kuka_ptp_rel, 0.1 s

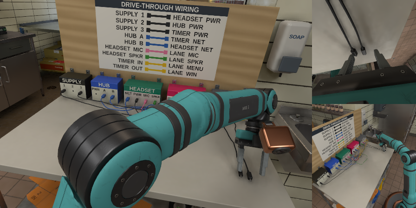R joints 55 19 81 -18 103 143, 403 -616 29, -48 16 -86, -32 -95 0, 59. Base. Camera -27 -227 490, 88 -14 -46, -12 -99 6

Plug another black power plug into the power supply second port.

GRIP(67.4)
